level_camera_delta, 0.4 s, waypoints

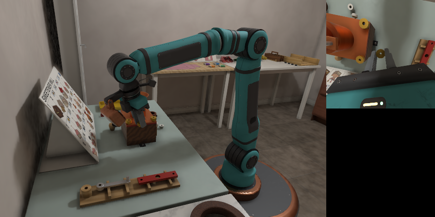R -70 378 747, 23 95 20, 67 -1 -74, 23. Base. Camera 506, 2 39 92, 100 -4 0

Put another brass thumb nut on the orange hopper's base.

R420470580501529500490 B500500500
